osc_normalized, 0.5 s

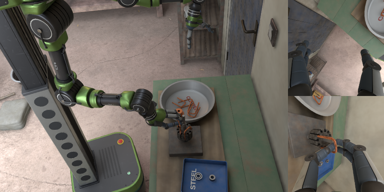R 450 -393 188, 81 -5 -59, 59 -3 81, 0, tips 0 -9 145, 12 7 146, -12 7 146. L 734 41 255, 27 -6 -96, -94 -25 -24, 126, tips 0 75 145, 12 -74 147, -12 -74 147. Base. Camera 226 -1173 1232, 9 69 -72, 95 -26 -14

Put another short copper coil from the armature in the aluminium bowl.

[-0.027, 0.020, 0.055, 0.002, 0.008, 0.027, 1.00, 0.000, -0.011, 0.009, 0.000, 0.006, 0.004, 0.000, 0.006, 0.001, 0.002, -0.001, -0.001, 0.000, 0.000, 0.000, -1.00, 0.000, 0.000, 0.000, 0.000, 0.000, 0.000, 0.000, 0.000, 0.000, 0.000, 0.000, 0.000]
